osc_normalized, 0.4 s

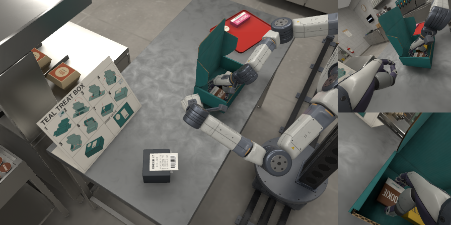R 516 188 859, 0 0 -100, 100 -5 0, 75, tips 15 3 125, 21 93 126, 4 93 126, -12 93 122, -28 103 103. L 516 431 997, -1 -24 -97, -66 73 -17, 0, tips 33 -78 94, 29 -110 121, 6 -40 64, -10 -37 59, -22 -38 54. Base. Camera 226 1114 2010, 31 -49 -81, -85 -53 0

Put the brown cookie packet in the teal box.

[-0.001, 0.001, -0.003, 0.000, 0.000, 0.000, -0.61, -0.002, -0.102, -0.003, -0.002, 0.057, -0.004, -0.001, 0.047, 0.001, -0.001, 0.022, -0.001, 0.000, 0.005, -0.006, 0.000, 0.000, 0.000, 0.000, 0.000, 0.000, 1.00, 0.000, 0.000, 0.000, 0.000, 0.000, 0.000, 0.000, 0.000, 0.000, 0.000, 0.000, 0.000, 0.000, 0.000, 0.000, 0.000, 0.000, 0.000]
